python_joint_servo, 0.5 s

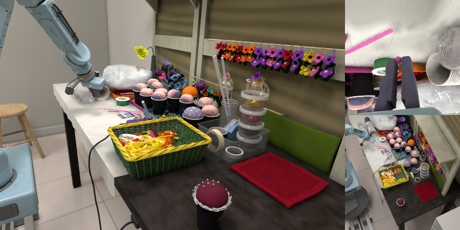R joints -24 17 10 125 -17 16 9, 455 250 63, 36 23 -90, -52 85 0, 7. Torso joints 326. Camera 208 -717 335, 53 77 -35, 83 -55 5
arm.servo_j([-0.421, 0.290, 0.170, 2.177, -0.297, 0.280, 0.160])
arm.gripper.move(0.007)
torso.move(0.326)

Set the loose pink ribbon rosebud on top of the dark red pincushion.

arm.servo_j([-0.219, 0.133, 0.210, 2.217, -0.186, 0.459, -0.012])
arm.gripper.move(0.006)
